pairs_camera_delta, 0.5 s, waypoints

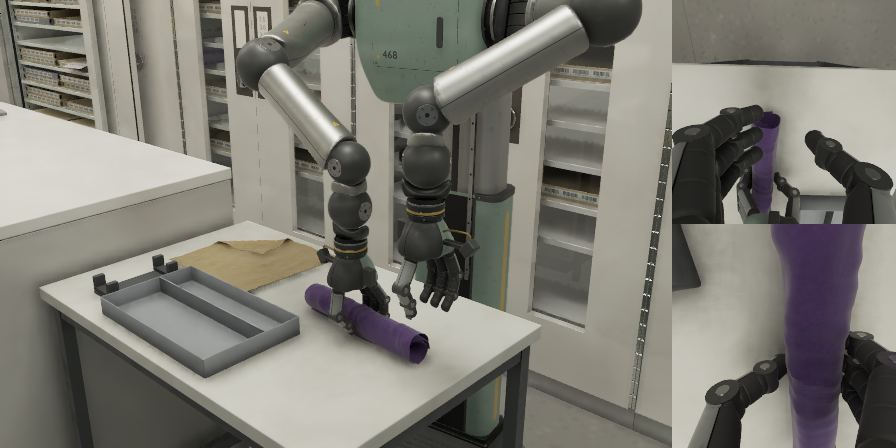R 30 189 1358, 2 94 34, 76 -24 61, 35, tips 0 -3 142, 23 50 147, 0 50 146, -23 50 146. L 141 127 1194, 2 94 34, -74 24 -63, 40, tips 0 30 145, 23 -28 146, 0 -28 147, -23 -28 146. Base. Camera 662, -2 -94 -34

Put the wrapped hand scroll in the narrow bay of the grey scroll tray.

R: position x=-4 y=-62 z=-22 grip=-15 thumb thumb_x=+0 thumb_y=+19 thumb_z=-16 index index_x=+0 index_y=-6 index_z=+0 middle middle_x=+0 middle_y=-6 middle_z=+0 ring ring_x=+0 ring_y=-6 ring_z=+0 | L: position x=+0 y=+0 z=+0 grip=-1 thumb thumb_x=+0 thumb_y=+0 thumb_z=+0 index index_x=+0 index_y=+0 index_z=+0 middle middle_x=+0 middle_y=+0 middle_z=+0 ring ring_x=+0 ring_y=+0 ring_z=+0 | base forward=+0 left=+1 turn_left=+0.0
